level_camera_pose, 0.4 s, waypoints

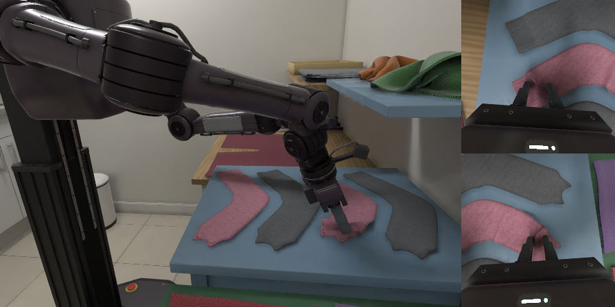R 229 348 515, 42 90 -6, -14 0 -99, 21. L 256 348 753, 42 90 -6, -14 0 -99, 35. Base. Camera 510, -1 33 94, 100 4 0
R557587379542590494486500401021 L564587438542590494486500401035 B500500500

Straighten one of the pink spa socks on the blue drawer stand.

R557588379542591494487500401016 L564588438542591494486500401031
